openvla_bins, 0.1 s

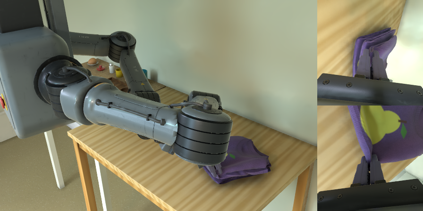R 179 204 1098, 35 70 62, 87 -49 7, 9. L 128 147 1223, 83 38 41, 50 -83 -25, 8. Base. Camera 777, -5 -88 -47

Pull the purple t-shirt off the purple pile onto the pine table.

129 125 127 128 129 127 19 129 126 127 128 128 130 20 128 128 128
